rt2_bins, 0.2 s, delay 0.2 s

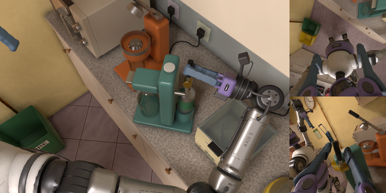R 377 -524 388, 35 94 7, 72 -21 -66, 35. L 304 -52 553, 0 0 -100, 0 -100 0, 100. Camera -29 -489 945, 48 13 -87, 12 -99 -9

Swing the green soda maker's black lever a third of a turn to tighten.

0 128 127 131 123 104 123 166 128 128 128 128 128 128 0
